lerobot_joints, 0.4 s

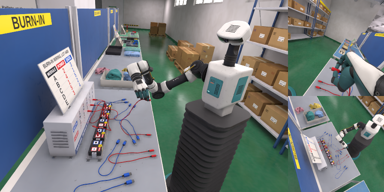R joints 34 36 116 100 -97 -12, 427 -163 1154, -14 42 -89, 39 86 35, 1, tips 18 35 106, 19 56 108, 7 45 62, -10 43 56, -22 42 51. Torso joints 402. Base. Camera 945 538 1619, -51 -73 -44, -84 54 8
{"j1.pos": 34.4, "j2.pos": 35.5, "j3.pos": 116.0, "j4.pos": 99.7, "j5.pos": -97.0, "j6.pos": -11.6, "grip.pos": 1, "thumb_x.pos": 18.3, "thumb_y.pos": 34.9, "thumb_z.pos": 105.9, "index_x.pos": 18.6, "index_y.pos": 55.9, "index_z.pos": 107.8, "middle_x.pos": 6.7, "middle_y.pos": 45.1, "middle_z.pos": 62.3, "ring_x.pos": -10.2, "ring_y.pos": 43.2, "ring_z.pos": 55.7, "little_x.pos": -22.0, "little_y.pos": 42.5, "little_z.pos": 50.5, "t1.pos": 401.5, "forward.pos": 0.0, "left.pos": 0.0, "turn_left.pos": 0.0}

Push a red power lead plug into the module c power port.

{"j1.pos": 44.1, "j2.pos": 25.1, "j3.pos": 114.9, "j4.pos": 92.2, "j5.pos": -93.7, "j6.pos": -13.4, "grip.pos": 0, "thumb_x.pos": 19.2, "thumb_y.pos": 42.9, "thumb_z.pos": 102.0, "index_x.pos": 19.8, "index_y.pos": 48.8, "index_z.pos": 103.9, "middle_x.pos": 6.7, "middle_y.pos": 45.2, "middle_z.pos": 62.2, "ring_x.pos": -10.8, "ring_y.pos": 42.8, "ring_z.pos": 55.2, "little_x.pos": -21.6, "little_y.pos": 42.4, "little_z.pos": 50.5, "t1.pos": 401.5, "forward.pos": 0.2, "left.pos": 0.1, "turn_left.pos": 0.0}
